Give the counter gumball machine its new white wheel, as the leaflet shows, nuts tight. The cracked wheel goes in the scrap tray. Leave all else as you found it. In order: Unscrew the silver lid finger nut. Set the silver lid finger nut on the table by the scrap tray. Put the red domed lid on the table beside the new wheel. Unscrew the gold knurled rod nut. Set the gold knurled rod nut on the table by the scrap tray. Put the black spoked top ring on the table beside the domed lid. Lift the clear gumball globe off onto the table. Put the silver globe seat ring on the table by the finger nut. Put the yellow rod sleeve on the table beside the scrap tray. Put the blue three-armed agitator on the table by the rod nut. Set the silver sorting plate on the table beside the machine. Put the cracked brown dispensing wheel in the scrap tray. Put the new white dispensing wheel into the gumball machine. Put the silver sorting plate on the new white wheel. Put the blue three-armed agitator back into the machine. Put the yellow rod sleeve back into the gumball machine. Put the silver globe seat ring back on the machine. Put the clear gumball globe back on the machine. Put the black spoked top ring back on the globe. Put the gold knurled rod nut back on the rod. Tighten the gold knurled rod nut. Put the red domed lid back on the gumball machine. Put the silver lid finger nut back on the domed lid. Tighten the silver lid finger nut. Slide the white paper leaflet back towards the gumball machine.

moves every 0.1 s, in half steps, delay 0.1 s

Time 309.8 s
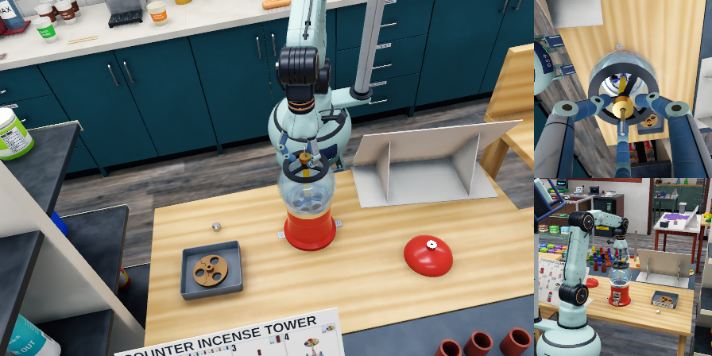C545 R504657426500600500455499411041t500472646i524514646m475514647e519577509

R500500500500392500500
R500500500500392500500
R500500500500392500500
R500500500501390499500
R500500500501392499500
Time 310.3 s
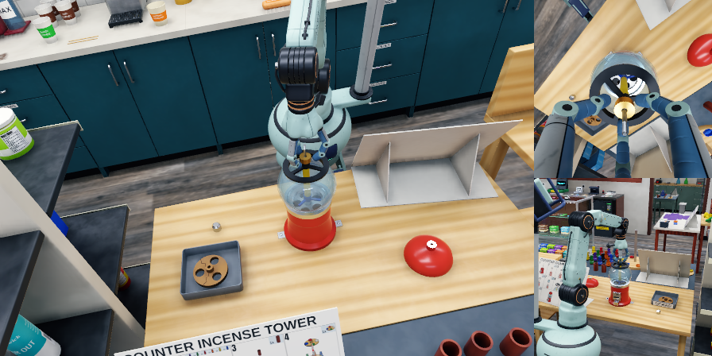C545 R504657426500600500553500415041t500472646i524514646m475514647e519577509

R500500500499390499500
R500500500499390499500
R500498500500390500500
R500500500500392500500
R500500500500390500500
